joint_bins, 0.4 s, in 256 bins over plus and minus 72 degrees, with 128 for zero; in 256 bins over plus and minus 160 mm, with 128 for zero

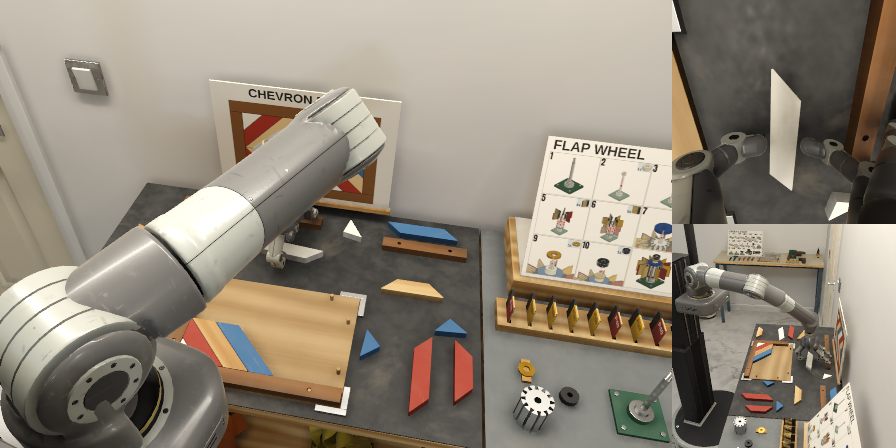R joints 20 81 46 81 -88 54 31, 675 104 868, 6 1 -100, 99 13 7, 40, tips 0 -33 158, 30 125 157, 0 30 160, -30 122 159. Torso joints 974. Base. Camera -117 -325 1794, 68 26 -69, 38 -92 3

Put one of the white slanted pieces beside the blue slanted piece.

128 128 128 128 128 128 128 48 128 133 128 128 128 128 128 124 128 128 127 129 128 128 128 128
